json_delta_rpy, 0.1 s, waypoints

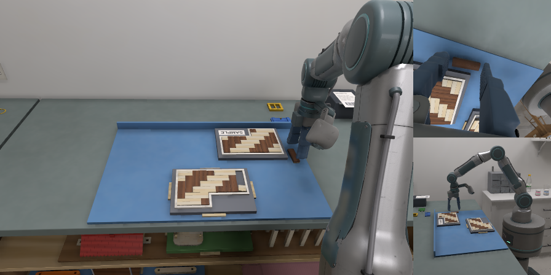R 480 -244 47, -16 3 -99, -96 21 16, 63. Base. Camera -37 245 597, 75 -26 -61, -30 -95 4

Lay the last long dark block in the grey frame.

{"arm": {"position": {"x": 1.6, "y": -0.8, "z": 0.0}, "rotation": {"roll": -0.1, "pitch": 0.2, "yaw": -0.2}}, "base": {"forward": -0.2, "left": -0.7, "turn_left": 0.0}}
